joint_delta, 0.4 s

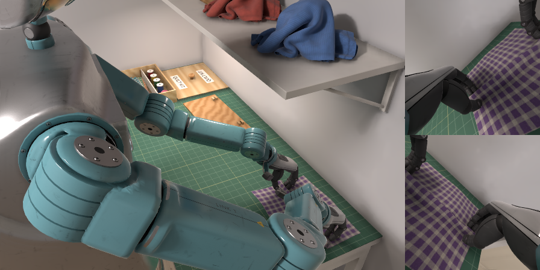R joints 57 20 -90 61 24 -45 74, 563 -145 815, 0 0 -100, 100 -4 0, 20, tips 15 29 124, 21 63 125, 4 65 125. L joints 40 -2 -43 47 0 -47 42, 572 57 814, 0 0 -100, -100 4 0, 20, tips 15 -30 124, 21 -64 125, 4 -66 125. Torso joints 421. Base. Camera 63 -548 1587, 30 75 -59, 91 -40 -4

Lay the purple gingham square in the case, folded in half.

R498501501502496498503496t500503499i500498500m500498500 L497502500506500497499483t501489497i499507498m500504498 B500500500
